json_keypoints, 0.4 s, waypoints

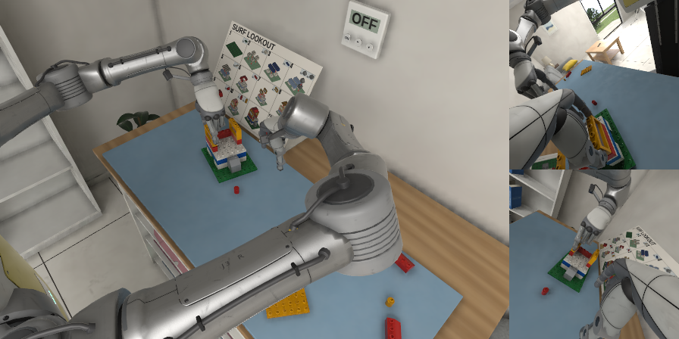R 703 -49 945, 0 0 -100, 44 90 0, 51, tips 11 5 134, 16 97 135, 7 47 80, -11 44 71. L 679 165 914, 0 0 -100, 35 94 0, 38, tips 12 -13 134, 16 -86 135, 7 -49 68, -11 -47 60. Base. Camera 182 -453 1585, 51 46 -73, 66 -75 0
{"right": {"points": [703.8, -49.4, 1065.3, 687.7, -81.5, 945.4, 718.7, -17.4, 945.2], "thumb": [11.1, 4.7, 133.9], "index": [16.4, 97.1, 135.4], "middle": [6.8, 47.1, 79.9], "ring": [-10.8, 43.5, 71.0]}, "left": {"points": [678.8, 164.9, 1034.1, 689.3, 192.0, 914.1, 668.8, 137.4, 914.1], "thumb": [12.4, -13.0, 133.9], "index": [15.6, -86.1, 135.3], "middle": [7.2, -49.0, 68.0], "ring": [-10.7, -46.9, 60.3]}, "base": [0.0, 0.0, 0.000]}

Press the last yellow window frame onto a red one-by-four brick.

{"right": {"points": [703.9, -49.4, 1065.2, 687.7, -81.7, 945.3, 718.9, -17.3, 945.0], "thumb": [10.6, 3.9, 133.9], "index": [16.5, 97.0, 135.4], "middle": [6.8, 47.1, 79.6], "ring": [-10.8, 43.4, 70.8]}, "left": {"points": [676.9, 165.7, 1034.1, 684.8, 185.6, 914.0, 669.6, 145.3, 914.1], "thumb": [13.5, -45.1, 127.9], "index": [19.8, -54.8, 127.6], "middle": [7.2, -49.1, 68.0], "ring": [-10.7, -46.3, 60.4]}, "base": [0.0, 0.0, -0.001]}
